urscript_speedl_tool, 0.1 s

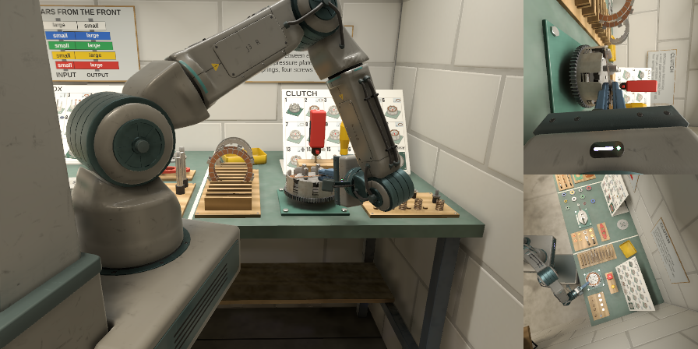R 156 280 862, -40 17 90, -7 -99 16, 6. Base. Camera 1155, 0 31 95, 100 -1 0

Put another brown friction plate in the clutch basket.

speedl(in_tool([0.003, -0.005, -0.128, 0.00, 0.00, 0.00]), a=5)
rq_move(236)
set_base([0.000, 0.000, 0.00])
